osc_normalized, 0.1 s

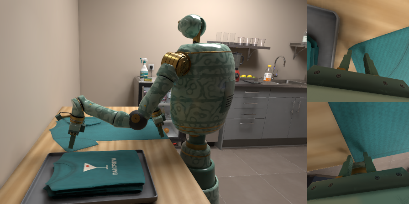R 172 126 28, -22 -22 -95, 70 -72 0, 31. L 434 547 32, 15 15 -98, 70 -72 0, 34. Base. Camera -454 1204 523, 53 -82 -24, -83 -55 5

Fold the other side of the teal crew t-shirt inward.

[-0.001, -0.002, -0.020, 0.000, 0.000, 0.000, 0.43, 0.000, -0.003, -0.018, 0.000, 0.000, 0.000, 0.38, 0.000, 0.000, 0.000]
